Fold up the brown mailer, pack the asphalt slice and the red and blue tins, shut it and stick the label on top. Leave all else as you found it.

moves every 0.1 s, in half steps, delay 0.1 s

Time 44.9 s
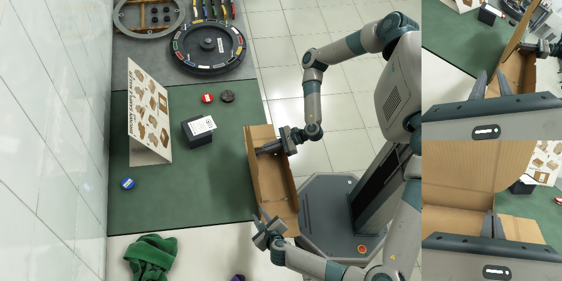C558 R549887472411545489488500599002e618835561 L544875394481564575559447561029e621789307

L491524482496424425500e452454507
R501500502 L492522483497428427500
L496516488497446447500
L498508494497470470500
hold
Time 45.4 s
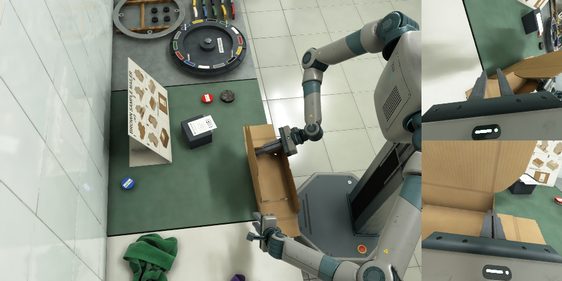C558 R549887472411545489488500599002e618835561 L542880390481575563495435576029e613781308

L501498502
hold
L501498502500500500500
hold
L502506519500500500470
L503524553
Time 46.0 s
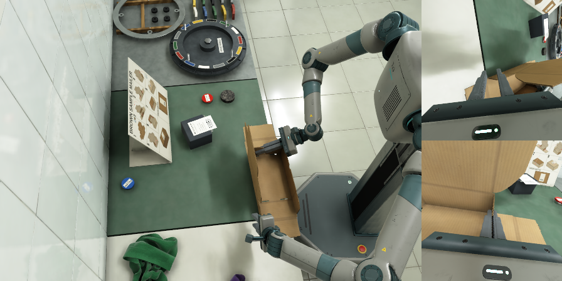C558 R549887472411545489488500599002e618835561 L542881390481576562491436576028e612781309

L509534574500498500500
L521528567
L532514541498496504500
L540502520499494508500e500482493
L544498512499492511500e501474489
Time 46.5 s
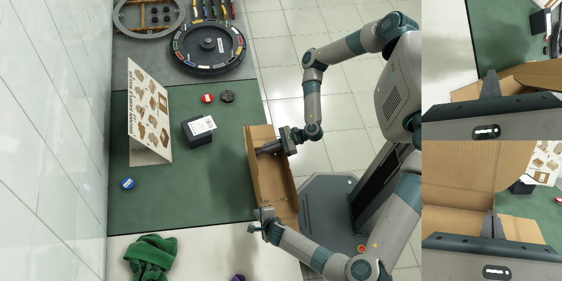C558 R549887472411545489488500599002e618835561 L546886401479576561490436576000e608783312

L546496510499490511500e510484487
R501498502500502500500 L547494515500492510500e528504484
L545494523500492510500
L543494530500492510500
L540494535499490511500
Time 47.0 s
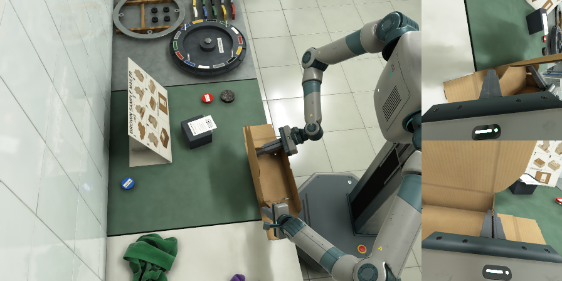C558 R549887472412545488486500599002e618835562 L554885404470574560491436576000e615785308

L534494542498488514500
L525496556498486517500
L512496571497484520500
R500500503 L490498586497480522500
L469498587497480522500e521614567
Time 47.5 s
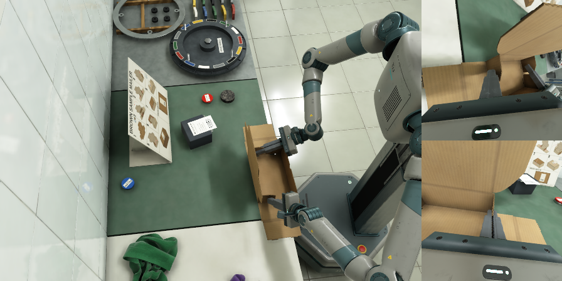C558 R549887472411545489487500599002e618835561 L559885416456571555491436576000e628804311

L455500572498484517500e499588564
L452498552499490511500e481552550
L466500528
L489498509
L526498475500504497500
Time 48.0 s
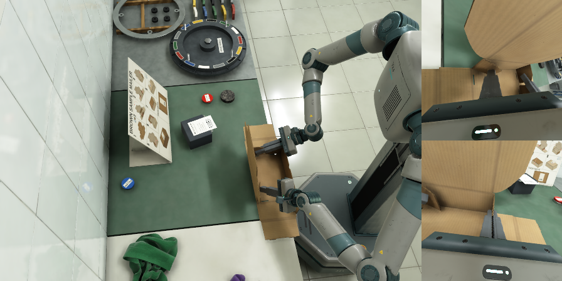C558 R548887473411545490489500599002e618835561 L551885426447568550490436576000e627815320

L553496447501508492500
L554498419501514484500
L538498408503518480500
L530496411503520478500
L536494422505518476500
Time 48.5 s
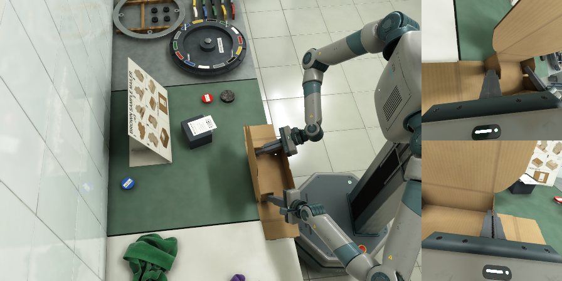C558 R549887472411545490488500599002e618835561 L560885411459572556491436576000e627799309

L545492438504516479500
L549490449503514480500
L551492458501514484500e469420483
L549492462501514484500
L549494462502512486500
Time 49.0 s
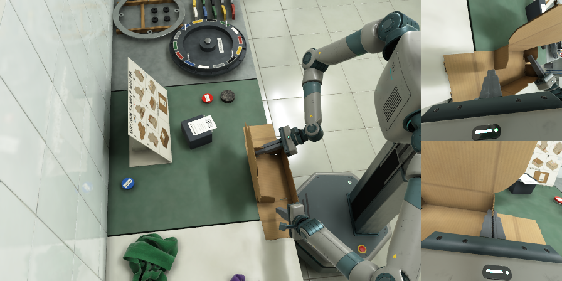C558 R549887472411545489488500599002e618835561 L569884400475575561491436576000e622780303

L566496467500510487500e505452484
L596500474501506492500
L614506488
L610508502
L588508523500500503500
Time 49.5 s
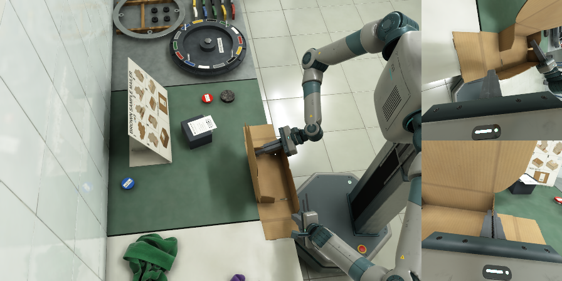C558 R549887472411545489488500599002e618835561 L587884394481576562490435576000e630775299

L555506556
L527504575
L502502569
L482500546499500498500
L455500520501502494500
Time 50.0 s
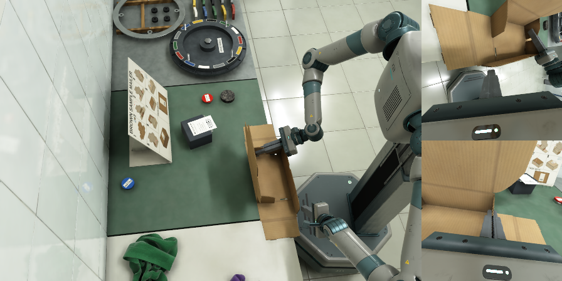C558 R549887472411545489488500599002e618835561 L593886405481576562491436576000e634785300

L429498509501506492500e424488523
L413496514501510489500e403482531
L414494536502512486500e397494543
L425494560501510489500e405510550
L448494580e422526552
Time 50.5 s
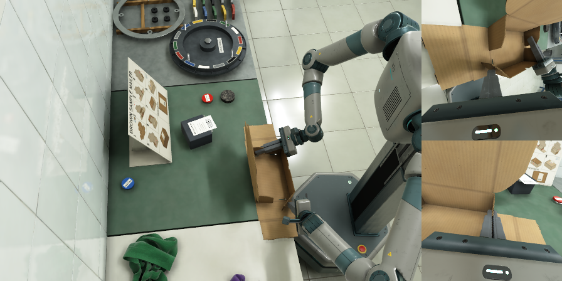C558 R548887473411545491490500599002e618836560 L577886410491576564490435576000e616784307

L478496593
L503496593
L524498580
L531498560
L526500533
